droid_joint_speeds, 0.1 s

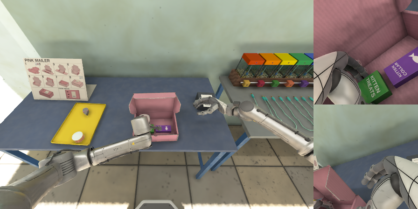R joints 21 58 -33 102 110 -28 21, 609 -229 166, -10 90 -42, 100 9 -4, 48, tips 13 19 134, 25 83 135, 7 83 135, -11 84 131. L joints 29 25 -64 102 0 -80 75, 568 59 23, 0 0 -100, -100 -4 0, 50, tips 13 -17 134, 25 -82 135, 7 -83 135, -11 -83 131. Torso joints 832. Base. Head 0 48. Camera 134 -2 729, 67 0 -74, 0 -100 0

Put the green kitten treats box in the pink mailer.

[0.00, 0.00, 0.00, 0.00, 0.00, 0.00, 0.00, 0.54, 0.000, 0.000, 0.000, 0.000, 0.000, 0.000, 0.000, 0.000, 0.000, 0.000, 0.000, 0.000, -0.01, 0.02, 0.01, 0.01, 0.00, 0.01, -0.01, 0.66, 0.000, 0.000, 0.000, 0.000, 0.000, 0.000, 0.000, 0.000, 0.000, 0.000, 0.000, 0.000, 0.000, 0.000, 0.000, 0.00, 0.00, 0.00]
